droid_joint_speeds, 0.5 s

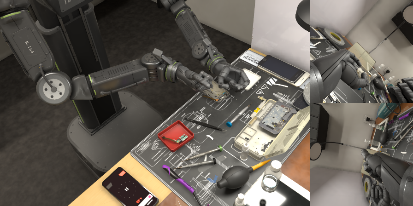R joints 34 12 -72 88 118 50 35, 563 88 172, 59 73 36, 81 -48 -34, 0, tips 46 84 65, 19 39 47, 4 38 45, -11 35 39, -24 37 53. L joints 11 26 -32 85 76 12 43, 593 126 85, 57 -82 0, -82 -57 0, 12, tips 14 -22 91, 14 -57 92, 5 -36 62, -9 -34 55, -18 -33 50. Torso joints 704. Base. Camera 937 -415 763, -53 39 -75, 69 72 -11

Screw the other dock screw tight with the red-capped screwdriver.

[0.20, -0.07, -0.16, -0.05, 0.26, -0.11, -0.60, 1.00, 0.000, 0.000, 0.000, 0.000, 0.000, 0.000, 0.000, 0.000, 0.000, 0.000, 0.000, 0.000, 0.000, 0.000, 0.000, 0.00, -0.01, 0.01, 0.00, 0.00, -0.01, -0.02, 0.85, 0.000, 0.000, 0.000, 0.000, 0.000, 0.000, 0.000, 0.000, 0.000, 0.000, 0.000, 0.000, 0.000, 0.000, 0.000, -0.001, 0.000, 0.000, 0.000]
